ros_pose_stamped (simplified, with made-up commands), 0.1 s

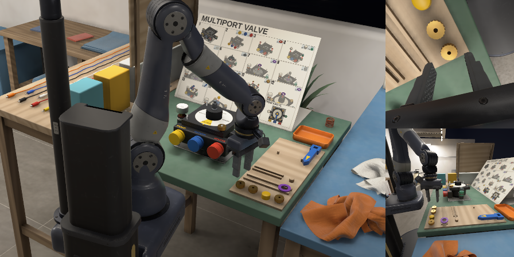R 248 -243 74, 0 1 -100, -91 41 0, 43. Base. Camera -966 -470 870, 84 27 -48, 32 -95 4
pose: {position: {x: 0.2480, y: -0.2426, z: 0.0740}, orientation: {x: -0.541, y: 0.841, z: 0.001, w: 0.003}}
gripper: {position: 0.0425}
base: {forward: 0.0000, left: 0.0000, turn_left: 0.000}

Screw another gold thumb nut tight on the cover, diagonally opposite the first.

pose: {position: {x: 0.2490, y: -0.2435, z: 0.0733}, orientation: {x: -0.543, y: 0.839, z: 0.001, w: -0.001}}
base: {forward: -0.0002, left: 0.0001, turn_left: 0.000}
